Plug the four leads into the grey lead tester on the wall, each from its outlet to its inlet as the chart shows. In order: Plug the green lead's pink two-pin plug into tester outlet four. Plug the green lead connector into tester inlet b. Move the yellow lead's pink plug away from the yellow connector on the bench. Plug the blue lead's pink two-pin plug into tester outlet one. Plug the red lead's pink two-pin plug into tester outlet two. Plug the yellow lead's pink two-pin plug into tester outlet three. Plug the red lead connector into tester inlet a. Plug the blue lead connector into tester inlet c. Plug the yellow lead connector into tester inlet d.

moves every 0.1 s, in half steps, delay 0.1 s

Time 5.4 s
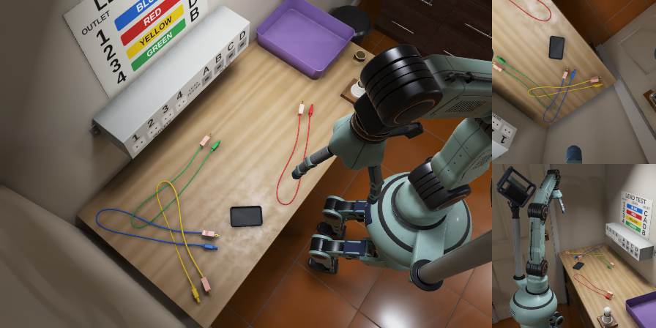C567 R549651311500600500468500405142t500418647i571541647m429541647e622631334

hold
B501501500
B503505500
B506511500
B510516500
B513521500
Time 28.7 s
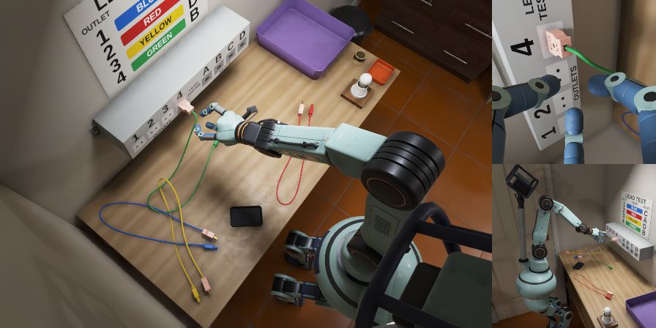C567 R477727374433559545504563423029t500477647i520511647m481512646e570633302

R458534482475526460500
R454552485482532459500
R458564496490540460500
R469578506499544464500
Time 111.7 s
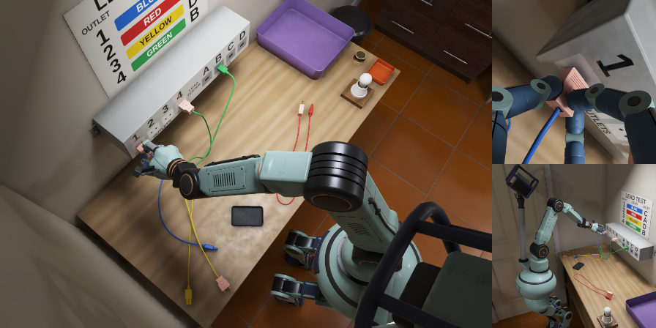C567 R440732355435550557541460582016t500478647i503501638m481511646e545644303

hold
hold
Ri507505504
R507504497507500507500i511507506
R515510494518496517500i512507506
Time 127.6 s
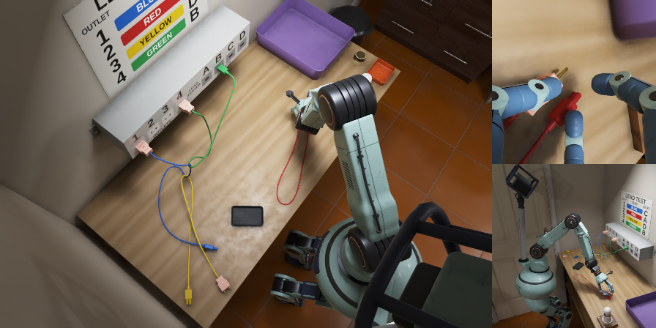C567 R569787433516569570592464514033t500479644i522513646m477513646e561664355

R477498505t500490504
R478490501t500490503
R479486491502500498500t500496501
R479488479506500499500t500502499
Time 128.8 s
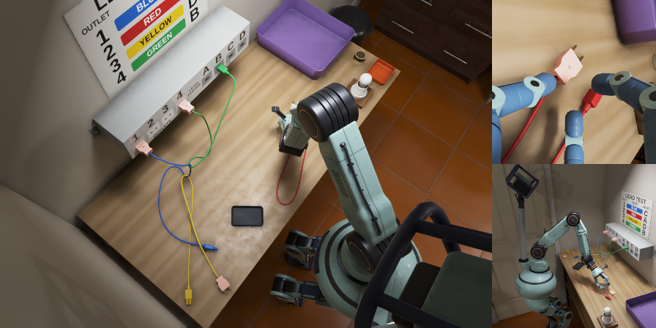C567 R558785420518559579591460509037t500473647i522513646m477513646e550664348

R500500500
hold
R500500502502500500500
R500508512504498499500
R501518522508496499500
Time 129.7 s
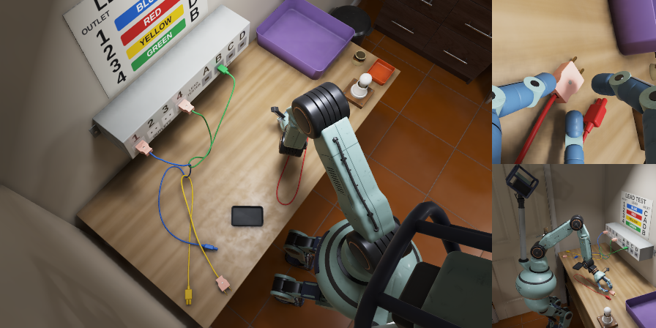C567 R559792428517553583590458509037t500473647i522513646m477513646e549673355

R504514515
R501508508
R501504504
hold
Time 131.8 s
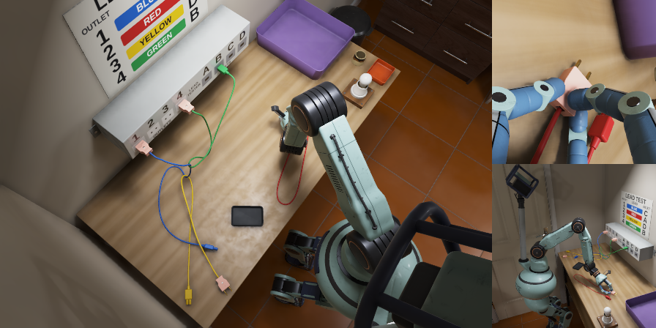C567 R559794430516553583590458509010t500482646i502501639m486512646e549676358

hold
R500482500
R500462500
R498444498
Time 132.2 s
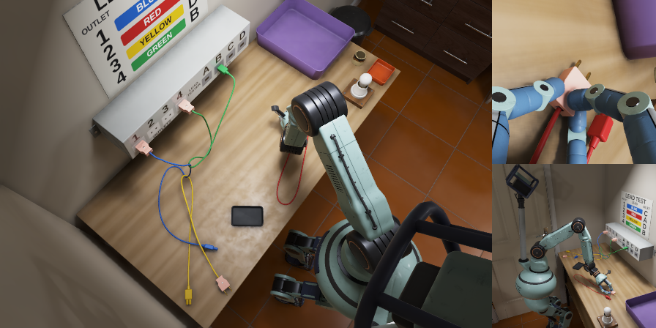C567 R559790430516553583590458509010t500482646i502501638m486512646e550673356

R495432493498496498500
R483424479496492497500i499499499m511480490
R469420461494488499500
R453424445494484499500
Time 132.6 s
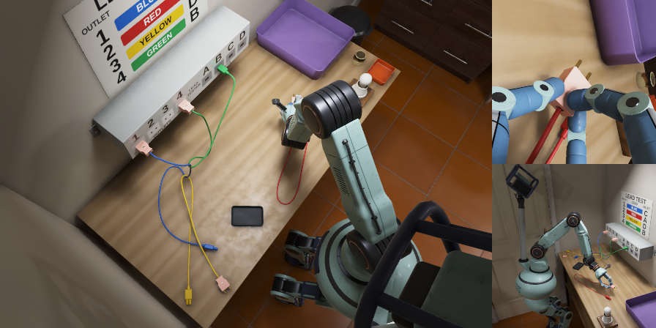C567 R556777427513554583589457514009t500482646i501501638m485511646e554658344

R443426433494480499500
R438432426494480501500
R434438424493480503500
R430442423493478503500
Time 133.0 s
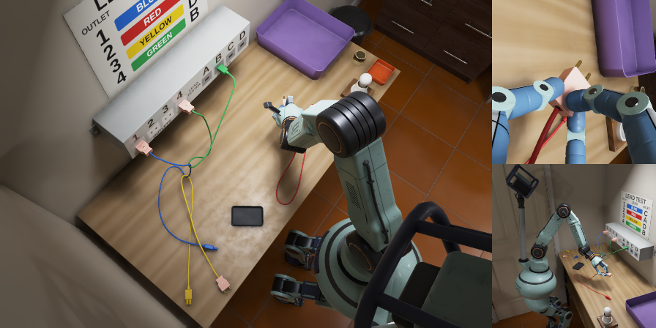C567 R544761412501558582587459528009t500481646i501500638m485511646e558644325

R428446423495478503500
R426448423495476503500
R424452422495474505500t501514493m511480490
R422456422495474507500
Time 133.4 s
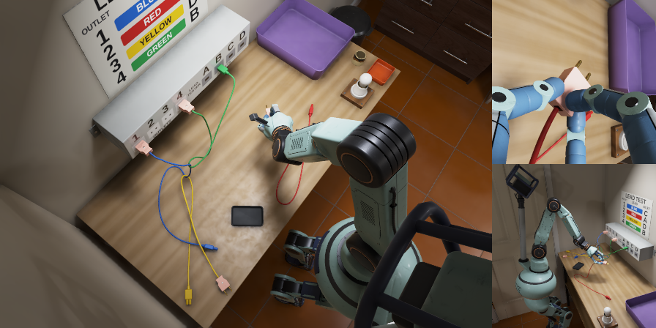C567 R526748393484561578580462546009t500481646i501500638m485511646e565636308

R420458422497474508500
R418460424499472506500
R416464425499470506500
R414468427499470508500
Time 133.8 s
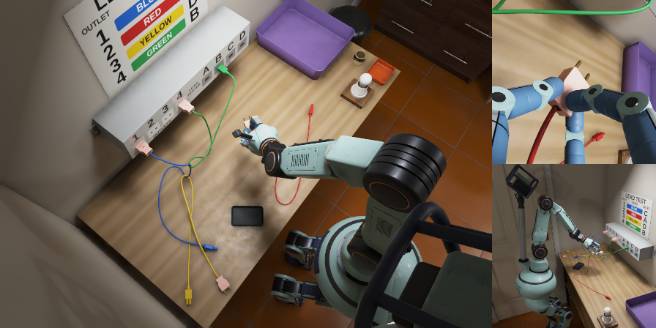C567 R510740378468561573572466560010t500481646i501500638m484510646e573632299

R409470428499470508500
R404474434499470506500
R400476439501468506500
R392482450501468504500
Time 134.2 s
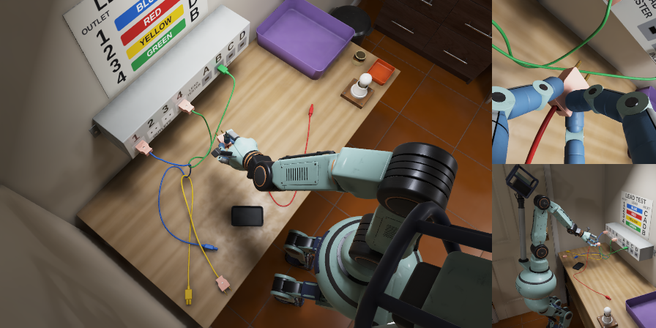C567 R488733361448558563557469576010t500481647i501500638m484510646e573632297

R388488462501470504500
R397496483504476503500
R411498501504482503500
R431498518502488502500
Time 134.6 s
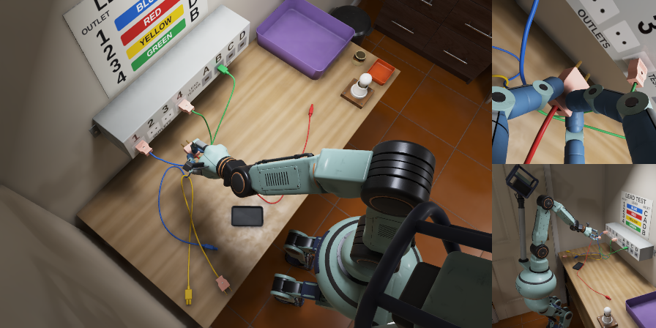C567 R468732355438557555545468584010t500481647i501500638m484510646e564635300

R447500529
R462500529500496500500
R471500520500498500500
R484500510
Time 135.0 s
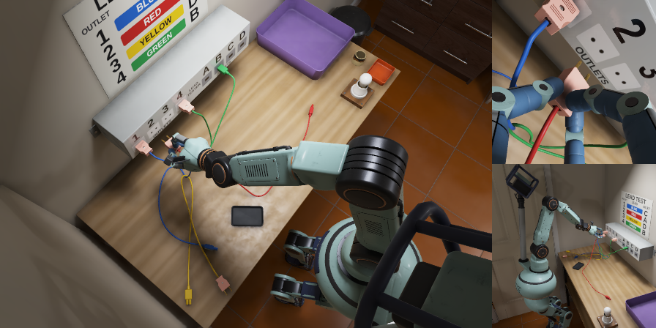C567 R457732361436556552541468586010t500481647i501500638m484510646e557638304

R495498503
hold
hold
hold
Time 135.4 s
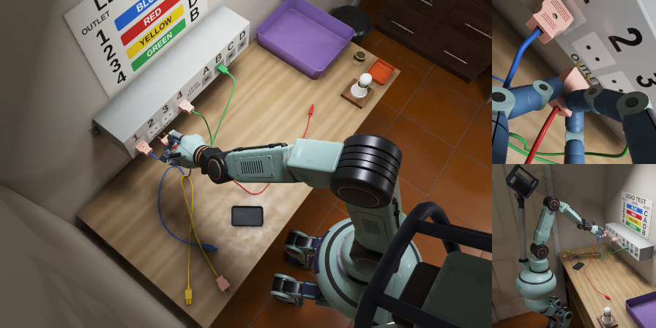C567 R456732361436556552541468585010t500481647i501500638m484510646e557638304

hold
R498500500
R495500503502498498500
R493500507503496496500
R491500507503496494500
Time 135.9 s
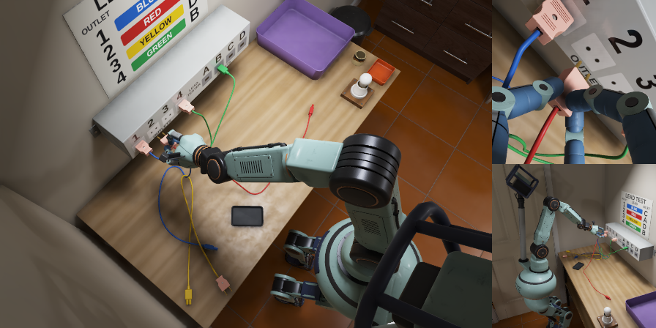C567 R455732362436557552539466586010t500481647i501500638m484510646e556638304

R491498507503496494500
R491498507503496496500
R491498507503496496500
R491498507503498496500
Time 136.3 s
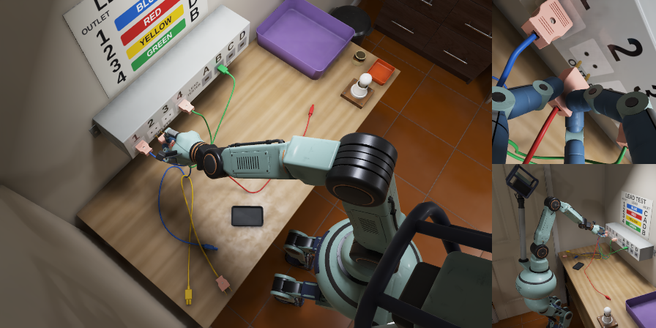C567 R453731364436558551535463586010t500481647i501500638m484510646e555639305

R491498507503498496500
R491500507
R491500507
R491500507
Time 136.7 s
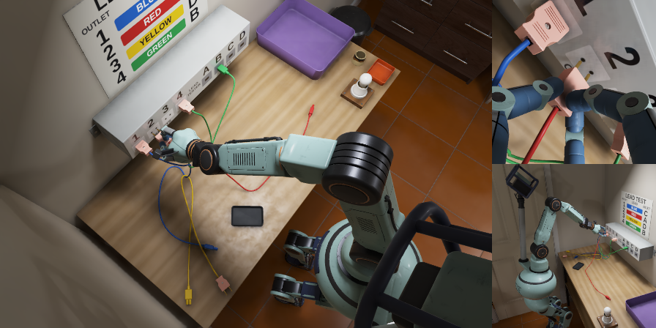C567 R451731365437558551534462586010t500481647i501500638m484510646e553640306

R491500507
R491498507
R491498507
R491500509
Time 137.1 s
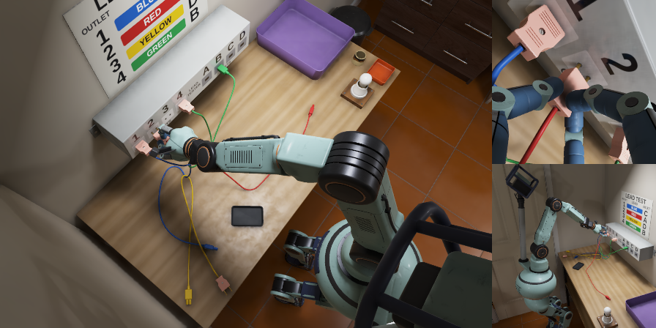C567 R450731366437558551534462586010t500480647i501500638m483509646e552641306

R488502510
R484500512t501516492m512483490
R486500512
R500500500500500500500
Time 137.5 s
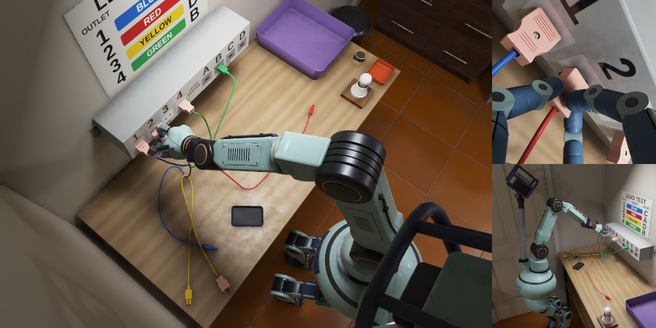C567 R449731367437559551534462586010t500480646i501500638m483509646e551641307

hold
hold
hold
hold
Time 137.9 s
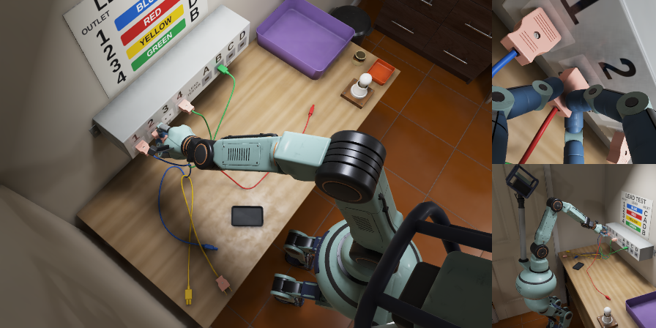C567 R449731367437559551534462586010t500481646i501500638m483509646e551641307

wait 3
Rt501512495m511490494
Rt500504498m503495498
Rt500499500i501501500m499500500
Rt500496500i503502500m497501500
Ri504502501m497501500
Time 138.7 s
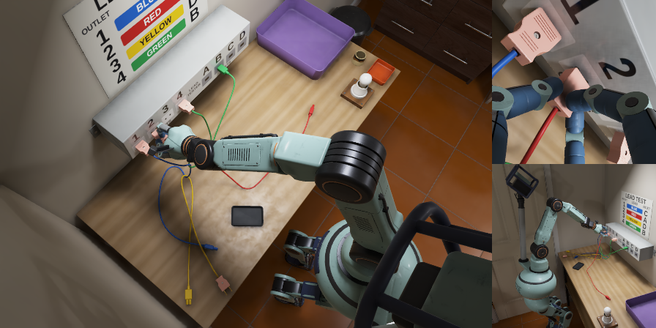C567 R449731367437559551534462586012t500479646i501500638m482511646e551641307

hold
Rm498500500
R500498500i509505504m499500500
R502500500502500500500i512507506
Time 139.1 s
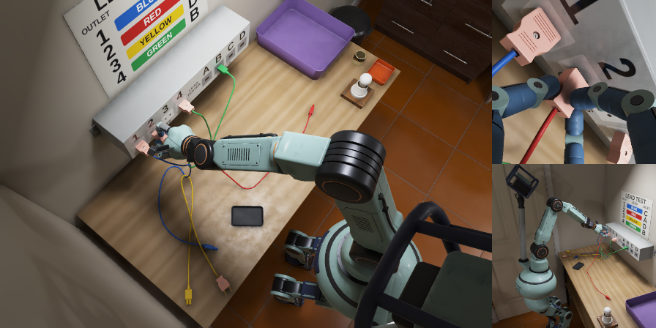C567 R449731367437559551534462586018t500477646i504502638m480512646e551641307

R508504499511500508500i513508506
R513508494518498517500i509506505
R514510488521496525500
R518514486529496535500
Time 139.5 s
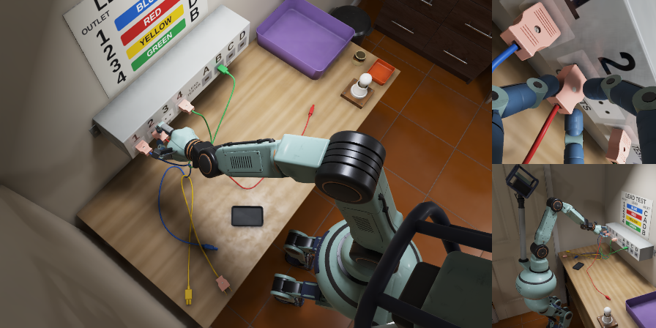C567 R451732367432548555537457583029t500476646i518510645m480512646e551642307

R521516483536496542500t500499500i498498501m505497500
R519516482535496539500m508495500
R514514488530498533500i496498500m503498500
R507508495518500519500i495498500m504498500
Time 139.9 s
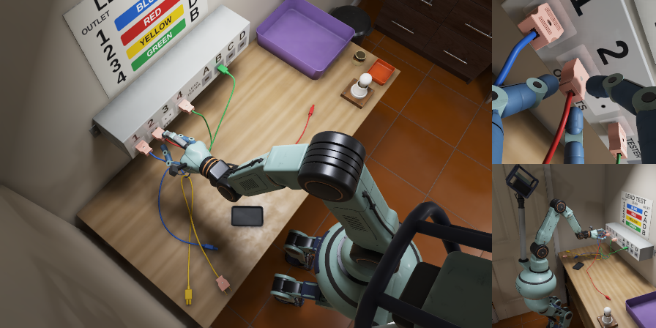C567 R454734363421514560547451573025t500475646i517509647m484509646e540649310

Ri495498500m504498500
R502500500502500502500i496497500
Ri496497500m504498500
Ri496497500m504498500
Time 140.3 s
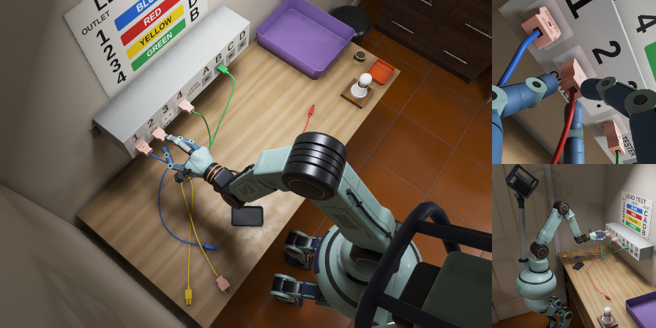C567 R455734362420506560550450571019t500475646i512507647m488507646e538651311

Ri495497500m504498500
Ri495497500m504498500
Ri495497500m504498500
Ri495497500m505497500
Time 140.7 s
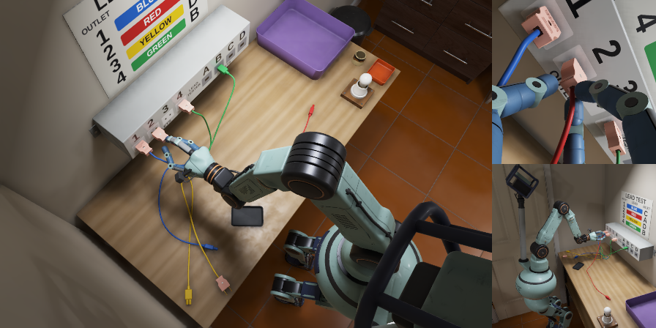C567 R455734363420506560550450571013t500475646i507504647m491505647e538651311

Ri494497499
Ri493497499m507497499
Rt500502500i494498497m506498497
Rt500507498i489495493m512496493
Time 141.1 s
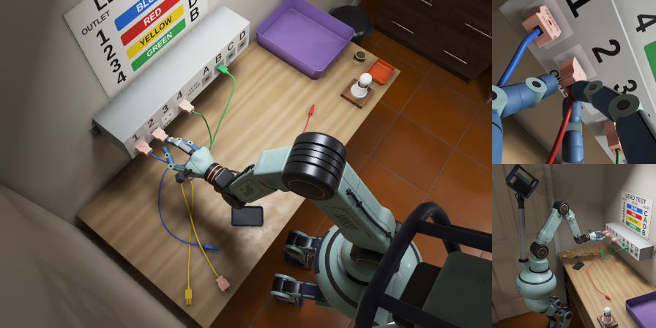C567 R455734362421506560550450571011t500476646i506501649m491502649e538651311

Rt500505500i496500498m505500498
Rt500504501
Rt500502501m505502499
Rt500504501
Rt500505500
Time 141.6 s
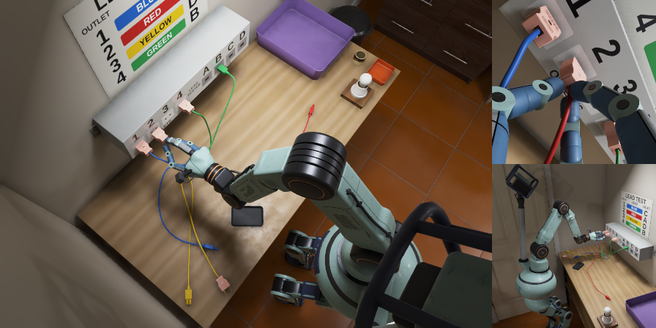C567 R455734362420506560550450571007t500482647i506501648m490501649e538651311

Rt500505500
Rt500506500i497500499
Rt500505500
Rt500505500
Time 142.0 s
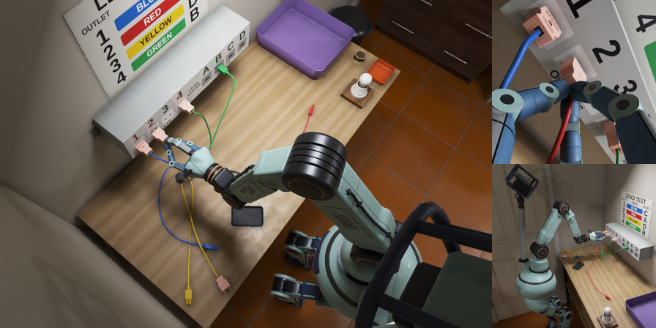C567 R455734362420506560550450571003t500489647i506501647m489502649e538651311

R497500504t500506499
Rt500506499
Rt500507499
Rt500505498i494497497m511497495
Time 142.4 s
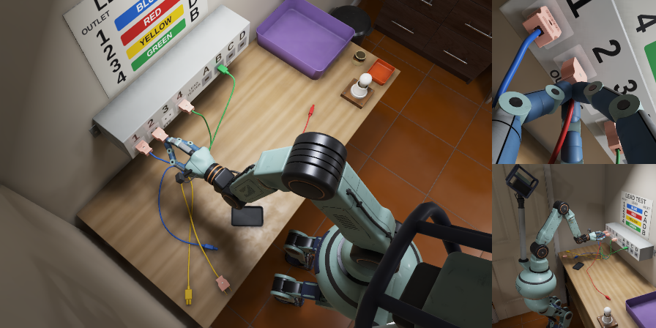C567 R455734362420506560550450571001t500491648i505502648m489503649e538651311

Rt500509495i488493493m517493491
Rt500512492i483490489m522489487
R495500505t500513493i482490489
R491500507m522490487
R489500508
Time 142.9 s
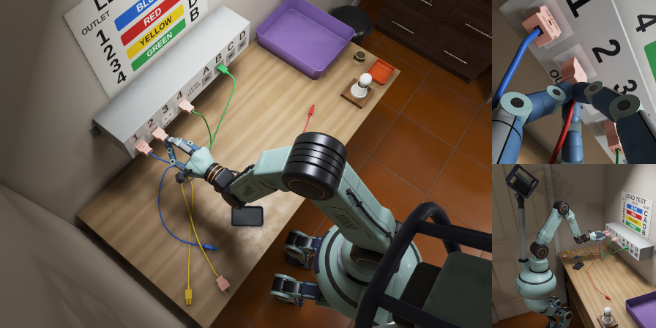C567 R455734363421506560550450571001t500491647i505502647m490503649e538651311

R486500510
R484500514
R482500514
R480498515
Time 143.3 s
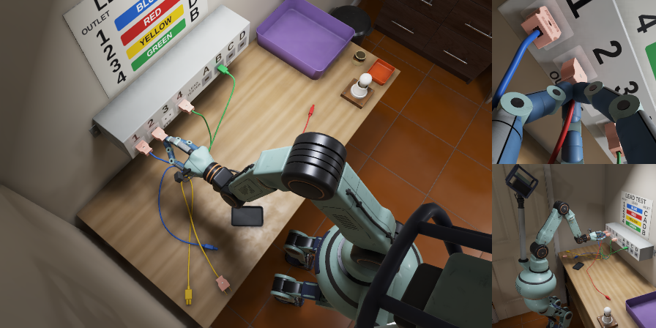C567 R454735363421507560550450571001t500492647i505502647m490503649e537651311

R475498519
R473500520
R477500519
R473500522
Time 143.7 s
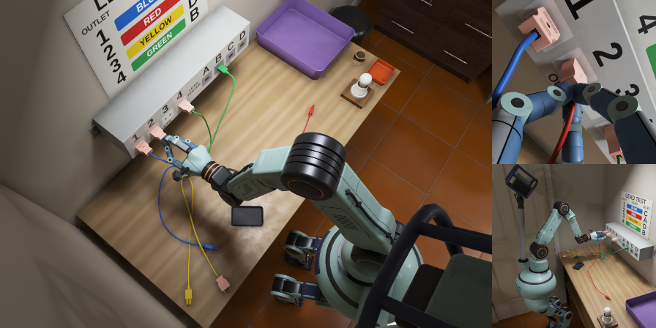C567 R453734364421507560550450571000t500492647i504502647m490504649e537652312

R468500524
R466500527
R461500531
R493502507500500500500
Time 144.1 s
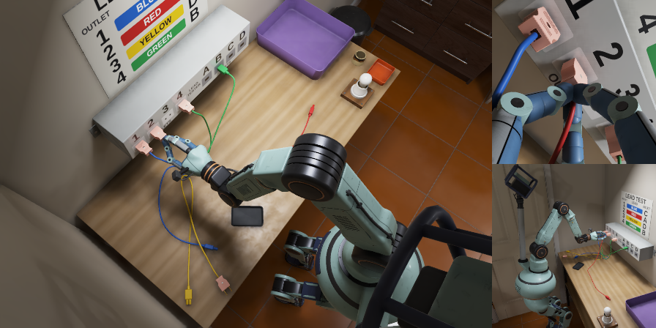C567 R453735364421507561550450571000t500493647i504502647m490504648e537652312

hold
hold
hold
R491502509
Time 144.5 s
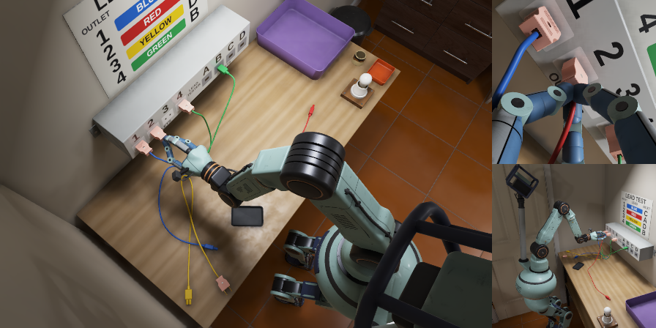C567 R453735364421507561550450571000t500492647i504502647m490504649e537651311

hold
R498502502
hold
hold
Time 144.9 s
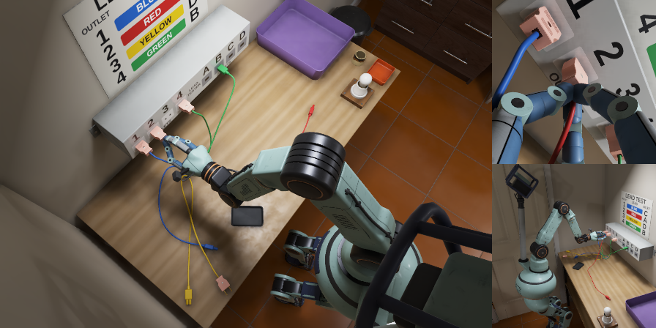C567 R454735363421507561550450571000t500492647i504502648m490504649e537651311

hold
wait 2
R498502502
hold
R498500502
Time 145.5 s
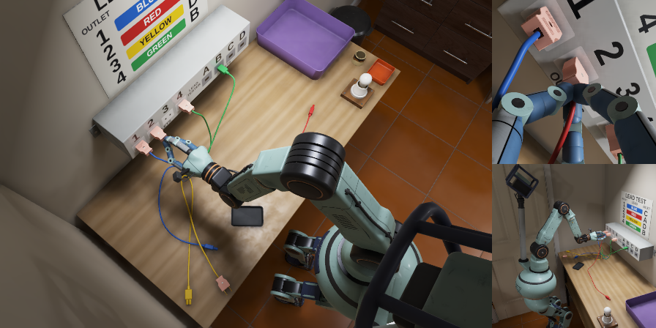C567 R454735363421507561550450571000t500492647i504502648m490504649e537651311

hold
hold
hold
R500500500
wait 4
R495500505t500510495i487493491m518491490
R490500511t500502497i498498495m508497494
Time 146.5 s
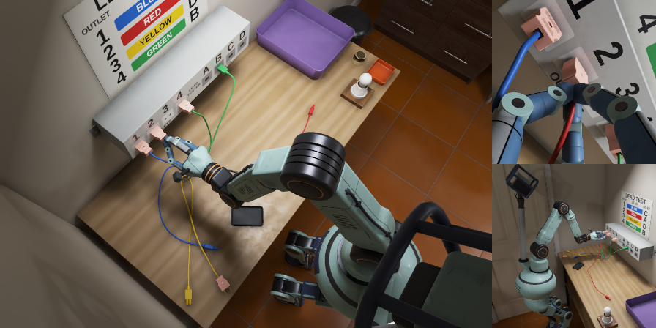C567 R454735363421507561550450571000t500492647i504502648m490504649e537651311

R490500511t500494499i507504498m499502497
R493500509500500502500t500492500i509505499m497504498
Rt500492501i510506501m496504499
Ri511507503
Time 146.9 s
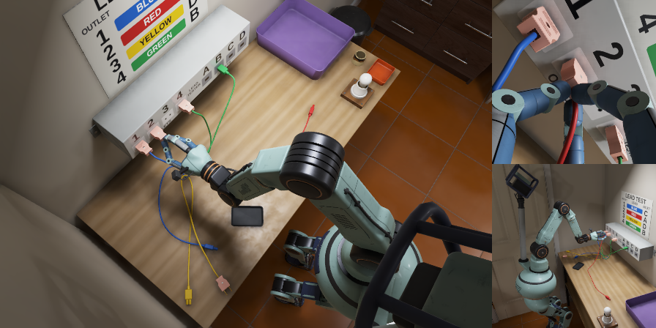C567 R453735364421507561550450571008t500486646i508503643m488507646e537652312

Ri511508504
Ri502502502
Ri498499501m500500501
Rt500494501i500500499m497502501
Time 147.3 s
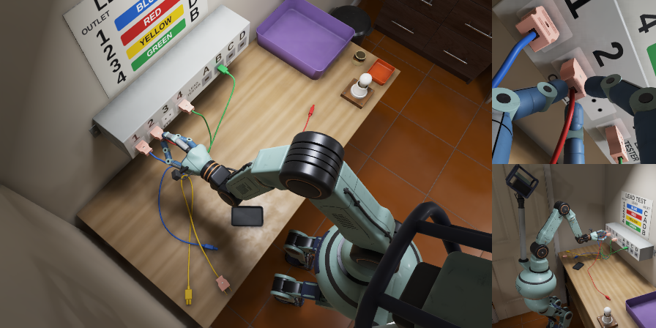C567 R453735364421507561550450571017t500485646i516509647m486508646e537652312

R507498495t500485501i507504499m491505500
R518494484t500484501
R532480474499500496500t500493500
R539464469495498491500
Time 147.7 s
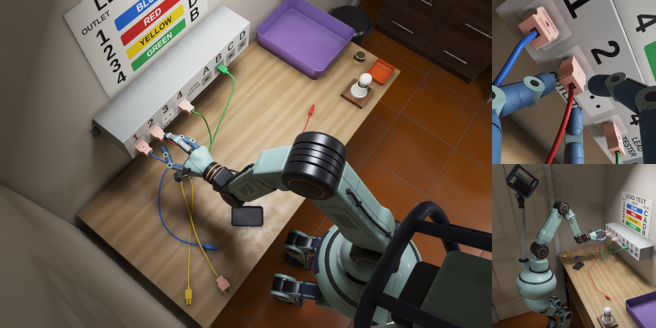C567 R457732361421509560549450571037t500471647i522513646m478513646e540649310

R539460467497488490500t500503499
R535468465504472488500t500502500
R530488462510456485500
R523508455513448482500
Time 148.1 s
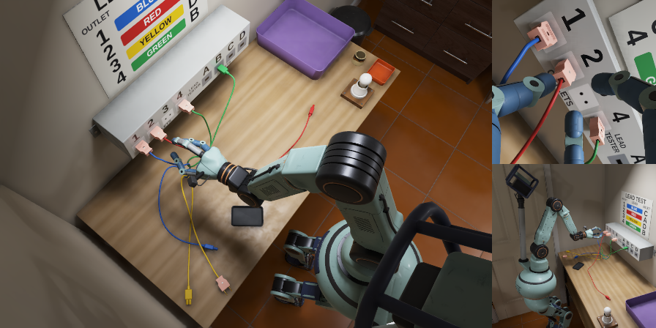C567 R464726353412514545530444577037t500473647i523513647m477513646e554640307

R518522448513444482500
R514530441515442482500
R514534441514442484500
R514536441512442484500
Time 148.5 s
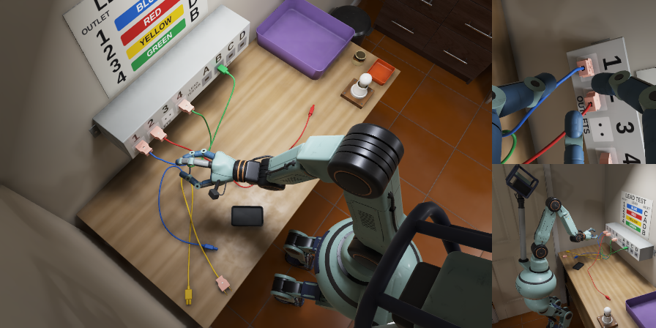C567 R468733338403525503485434574037t500473647i523513647m477513646e557639310

R514538441512442484500
R516540442512442484500
R516540442512440484500
R516542442512440484500
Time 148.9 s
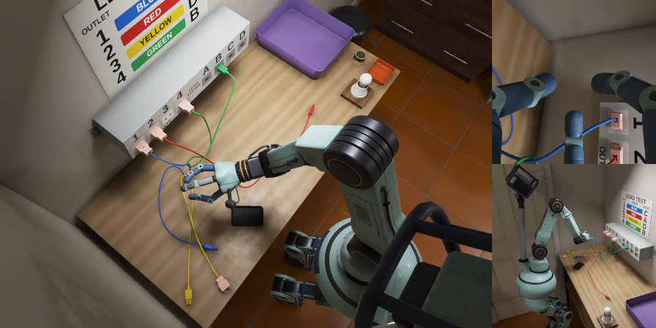C567 R471741326411536470453432556037t500473647i523513647m477513646e555641315

R516542444510442485500
R518544442510442485500
R516544442510442483500
R516544442510442483500
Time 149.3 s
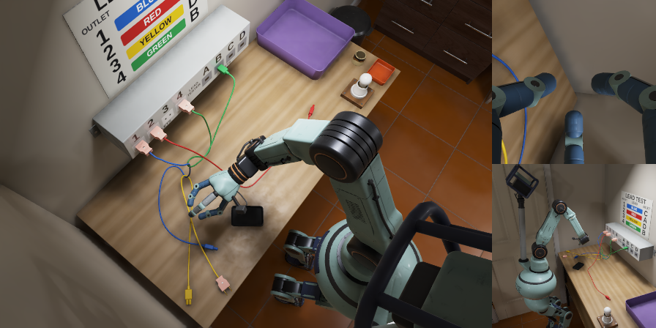C567 R476750312436548441428435525037t500473647i523513647m477513646e550646319

R516546442510440485500
R514546443510442485500
R514548445510442485500
R516550446510442485500
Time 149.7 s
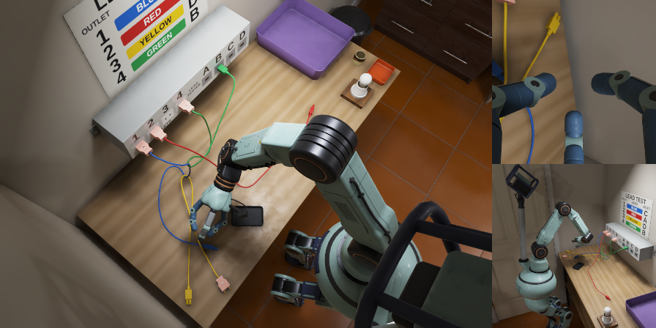C567 R481761299472559424419443486037t500473647i523513647m477513646e540652319

R518552448508442485500
R516554448507442483500
R515558452505444482500
R515560454502446484500
